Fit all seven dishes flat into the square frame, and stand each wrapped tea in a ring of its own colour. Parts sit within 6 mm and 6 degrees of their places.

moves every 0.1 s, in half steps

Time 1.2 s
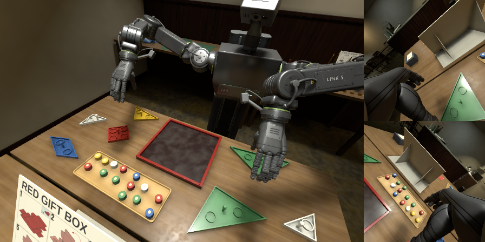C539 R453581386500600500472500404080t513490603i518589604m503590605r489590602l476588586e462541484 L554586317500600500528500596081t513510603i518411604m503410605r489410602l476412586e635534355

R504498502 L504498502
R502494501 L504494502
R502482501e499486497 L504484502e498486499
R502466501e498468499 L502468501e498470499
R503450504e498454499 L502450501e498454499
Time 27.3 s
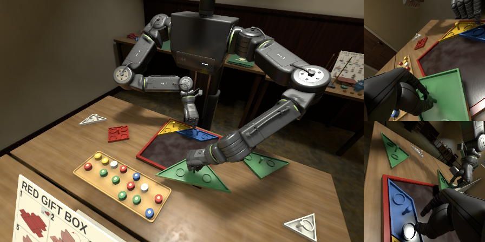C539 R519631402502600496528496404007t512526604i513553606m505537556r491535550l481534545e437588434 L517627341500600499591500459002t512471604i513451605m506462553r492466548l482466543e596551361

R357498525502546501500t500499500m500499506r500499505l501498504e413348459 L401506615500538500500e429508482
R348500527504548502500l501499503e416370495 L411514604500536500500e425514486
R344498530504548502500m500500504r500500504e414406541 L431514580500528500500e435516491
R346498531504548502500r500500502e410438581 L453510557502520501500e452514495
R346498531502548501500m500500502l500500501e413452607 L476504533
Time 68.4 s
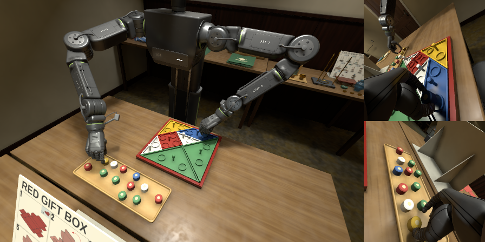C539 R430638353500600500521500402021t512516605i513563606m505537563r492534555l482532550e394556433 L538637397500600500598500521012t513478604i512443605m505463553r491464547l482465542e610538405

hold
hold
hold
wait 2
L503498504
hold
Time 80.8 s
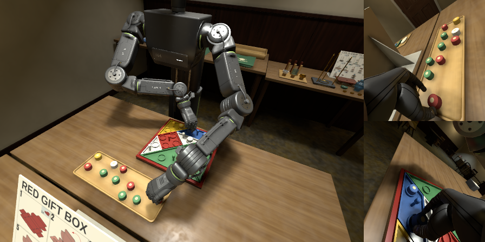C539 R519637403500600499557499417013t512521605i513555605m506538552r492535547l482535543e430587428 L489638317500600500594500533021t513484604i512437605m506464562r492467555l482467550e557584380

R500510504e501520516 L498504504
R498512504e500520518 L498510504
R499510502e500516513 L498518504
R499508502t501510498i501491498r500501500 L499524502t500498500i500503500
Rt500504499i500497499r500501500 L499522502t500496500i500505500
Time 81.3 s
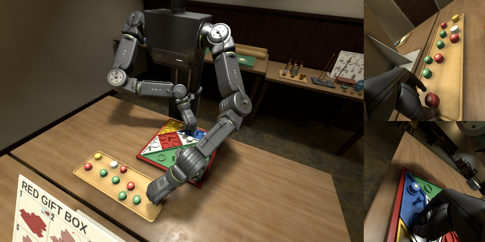C539 R519639403500600499557500418013t512521605i513555605m506538552r492535547l482535543e431591431 L489640317500600500594500533021t513484604i512437605m506464562r492467555l482467550e556585380

R499502502t500499500i500501500r500499500 L499518502t500496500i500505500
Rt500498500r500499500 Lt500496500i500505500
R498494504t500498500i500501500 Lt500496500i500505500
R495474502t500497500i500502500 Li501505500
R483456499t500495500i500506500m500500502r500500501l500500501 L499494506i501504499
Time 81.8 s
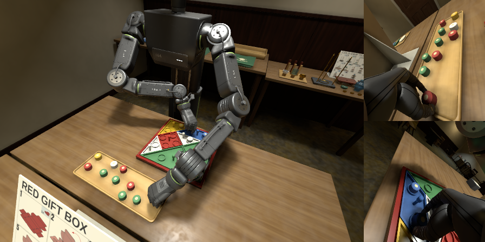C539 R519638403500600499556499417017t512518605i512557606m506538552r492535548l482535543e430591431 L489643317500600500594500533014t513479605i512443606m506464562r492467555l482467550e555586380

R455452492t500497500m500499505l500499503 L502476519t500493498i501508497m500500498r500499498l500500498
R421462485r500499505 L507454537t501488497i502511496m500500497r500500497
R388476475m499500505r500499504l501498503e397458515 L513434570l501500498
R365488467m499500505l501499503e383450526 L518426602t501488497m500500497r500500498l501500498
R358496454r500500502l501499502 L524444631m500500497r500500498
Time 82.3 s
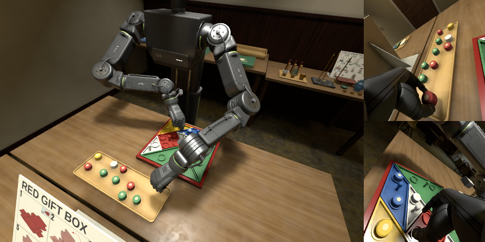C539 R501631398500600499557499418022t512515605i512563606m505537559r492534552l482533547e413583433 L491633327500600500594500534012t512479604i514445605m506464559r492466552l483467548e567584383

R360498445m500500503 L528466646r500500498l500500498
R370498434r500500502l500500501 L531486654t502489497i501511497m500500497r500500498l500500498
R378500422m500500501l500500501 L530496656
R389500407r500500502l500500501e459440503 L530506656m500500497r500500498l500500498
R400498395l500500501 L530514652
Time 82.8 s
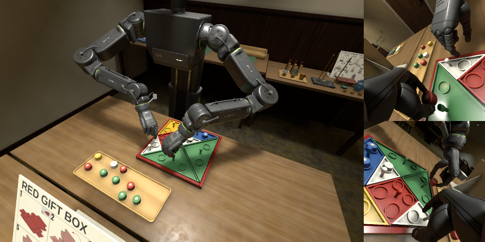C539 R472631382500600500557500418022t512515605i512563606m505537562r492534555l482532549e395571439 L497629360500600499594500534012t513479604i513444605m506464555r492466550l482467545e588581395

R410500382500500500500 L528528637
R418504375 L522538617m500499499r499499499l500499499
R430514372 L514536582
R440526379 L508524548
R457532404 L505512522
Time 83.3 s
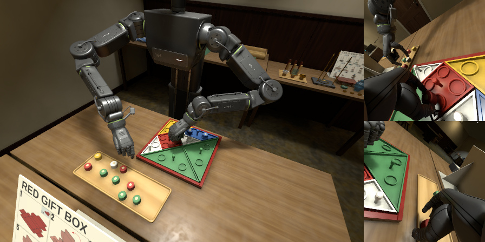C539 R455633357500600500557500418022t512515605i512563606m505537562r492534556l482532550e400564430 L502636382500600500594500533013t513479604i513444605m506463553r491466548l482466543e596581405

R473528436 L502504510r500499499l500499499
R486518469
hold
hold
hold
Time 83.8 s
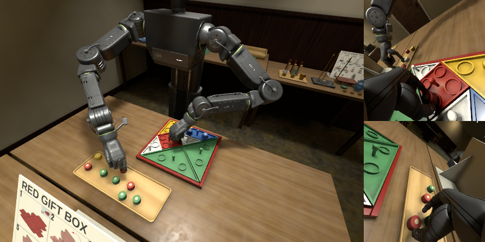C539 R450638345500600500557500418022t512515605i512563606m505537562r492534556l482532550e406567427 L502637384500600500594500533013t513479604i513444605m506463553r492465547l482465543e596581405

hold
R501504503 L499502502
R499510502 L499504502
R498520504 L499508502
R498524504500502500500t500504500i500496500 L501510503
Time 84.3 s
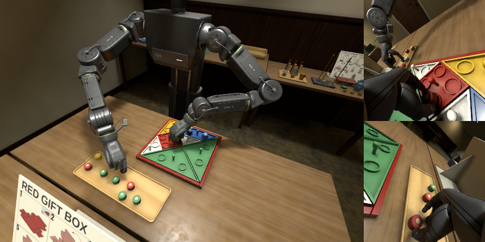C539 R450640345500600500557500418022t512515605i512563606m505537562r492534556l482532550e407568427 L502638383500600500594500533013t513479604i513444605m506463553r492465547l482465543e596581405

R500524504t500506500i500494500 L501510503
R501518503i500493500 L501510503t501491498i500508498r500499500
R499510502t500505500i500493500 L499506502t500497500i500503500
Rt500505500i500493500 L499504502t500501500i500499500r500501500
R498500504t501503499i501496499 Lt500501500i501499500r500501500
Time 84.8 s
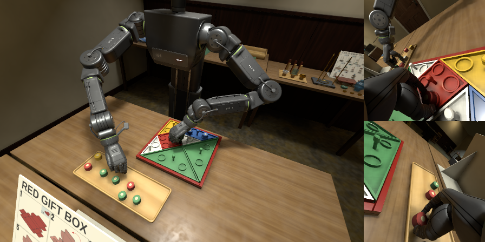C539 R450643345500600500556500417014t512520605i512556606m505537562r492534556l482532550e409571427 L502640383500600500594500533014t513480604i513443605m506463553r492464547l482465542e596582406

R500494504t501508498i501492497m500500499r500500499l500501499 L500494500t500502500i501498500
R505476509t501512497i502488496m500500497r500500497l501500498 L500476487t500502500i500498500
R514452518t501513496i502488496l501500498e473462501 L503458466500498500500t500503500i500497500
R536434541t501514497i502488497m500500497l501500498e460450505 L507452430500496500500m500501503r500500502l500500502
R559428568t501513497m500500497r500500498l500500498 L507458397t500502500i500497500m500501506r500501503l500501502
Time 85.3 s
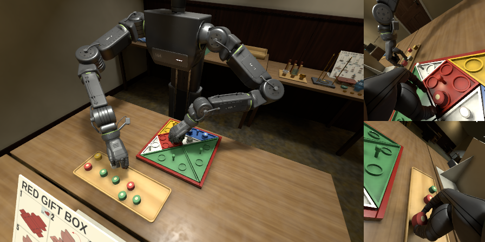C539 R453637348500600500556500417012t512521604i513555605m505537559r492534553l483533548e405565427 L503634377500600501594500534019t513483604i513439605m506463554r492465548l482465543e596579403

R580444591r500500498l500500498 L502472370498494499500m500501506r500499504l500502505
R596466606 L496486361497494501500t500501500m500500505r500501505l500501503
R603486613i501487496m500500497r499500498l500500498 L480494360497492501500m500500504
R607494615 L464498366499492502500r500501503l501500501
R607498615r500500498l500501498 L444498376500492500500
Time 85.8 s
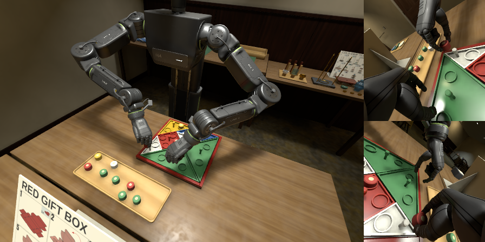C539 R473629370500600500556500417012t512521604i512555606m505537555r492534550l482533545e400566431 L501631347500600501592500539021t513484604i513437605m506464562r492466554l482467547e586580392

R607500615m500501498r500501498e532544498 L427498383498494499500r500500502l500500501
R601500610 L407502394496494498500r500500501l500500501
R590504598 L393508403496494498500l500500501
R568520577 L388522418498494499500l500500501
R544536552 L397532433497494501500l500500501
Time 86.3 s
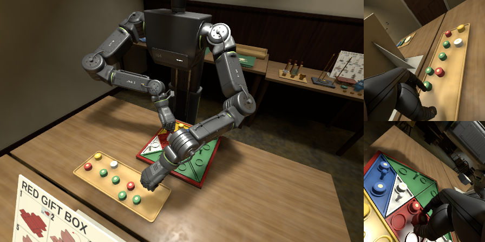C539 R495631393500600500556500417013t512521604i512555605m505538553r492534548l482534544e409577431 L481633322500600501590500543021t513484604i513437605m506464562r492466555l482467549e557585380

R522538528 L422532454496494500500
R509532513 L450522474
L476512491l500500501
R501508503
hold
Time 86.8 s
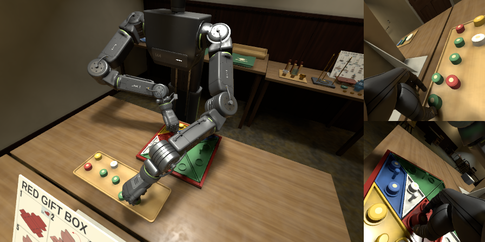C539 R498637396500600500556500417013t512521604i512555605m505538553r492534548l482534544e411582432 L470637315500600500589500545021t513484604i513437605m506464562r492466555l482467550e542584378

L499500502500500500500
hold
hold
R499500502 L500502504
R501504503 L500508504
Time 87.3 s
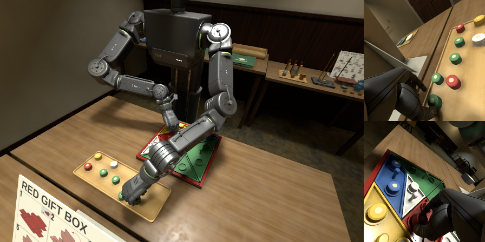C539 R498637396500600500556500417013t512521604i512555605m505538553r492534548l482534544e411582432 L470638315500600500589500545021t513484604i513437605m506464562r492466555l482467550e542584378

R501508503 L500518504
R501512503 L501524503t500498500i500502500
R499510502 L499524502t500496500i500504500
R499508502t500509498i501490498r500501499l500501500 L498518504t500496500
R499506502t500503499i500497499l500501500 L498510504t500496500i500504500
